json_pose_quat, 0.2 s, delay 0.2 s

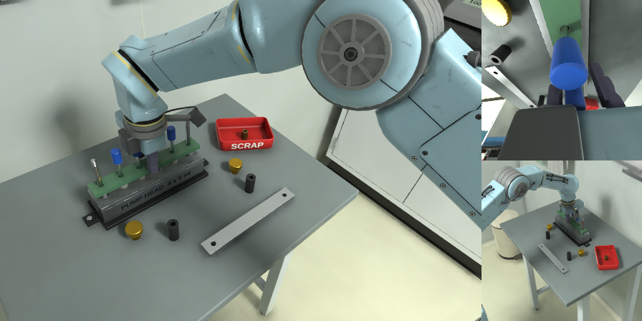R 711 143 79, 0 0 -100, 100 0 0, 39. Camera 297 335 527, 50 -52 -69, -65 -75 8
{"arm": {"position": [0.711, 0.143, 0.079], "rotation": [0.001, 0.706, 0.708, 0.001], "gripper": 0.039}}

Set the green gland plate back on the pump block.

{"arm": {"position": [0.708, 0.143, 0.093], "rotation": [0.001, 0.706, 0.708, 0.000]}}
